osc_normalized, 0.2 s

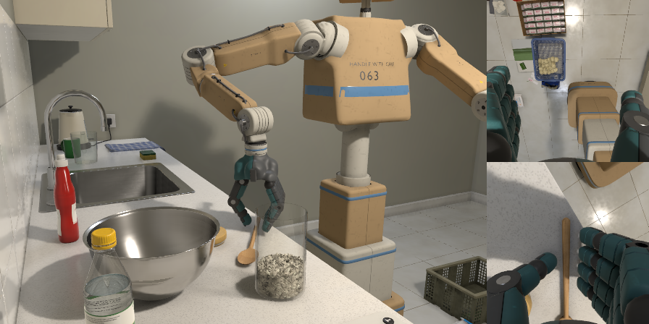R 230 -525 34, 1 3 -100, 55 84 3, 31, tips 0 -30 180, 43 27 183, 14 27 183, -14 27 183, -43 27 183. L 653 241 101, 0 0 -100, 0 -100 0, 156, tips 0 97 180, 43 -93 183, 14 -93 183, -14 -93 183, -43 -93 183. Camera 1159 -1004 425, -88 41 -22, 43 90 0

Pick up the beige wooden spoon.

[0.000, -0.001, -0.029, 0.000, 0.000, 0.000, 0.59, 0.000, 0.000, 0.000, 0.000, 0.000, 0.000, 0.000, 0.000, 0.000, 0.000, 0.000, 0.000, 0.000, 0.000, 0.000, 0.000, 0.000, 0.000, 0.000, 0.000, 0.000, -1.00, 0.000, 0.000, 0.000, 0.000, 0.000, 0.000, 0.000, 0.000, 0.000, 0.000, 0.000, 0.000, 0.000, 0.000, 0.000]
